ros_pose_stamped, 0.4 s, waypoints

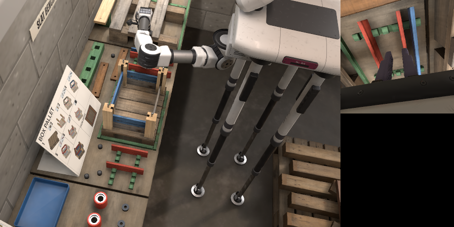R 646 -186 129, 0 1 -100, 0 -100 -1, 20. Base. Camera 413 1268 1583, 0 -59 -81, -98 -17 12
pose: {position: {x: 0.6461, y: -0.1859, z: 0.1286}, orientation: {x: -1.000, y: -0.001, z: 0.001, w: 0.004}}
gripper: {position: 0.0199}
base: {forward: 0.0000, left: 0.0000, turn_left: 0.000}

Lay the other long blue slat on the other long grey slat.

pose: {position: {x: 0.6602, y: -0.2329, z: 0.0981}, orientation: {x: -1.000, y: -0.004, z: 0.002, w: 0.003}}
base: {forward: 0.0000, left: -0.0005, turn_left: 0.000}
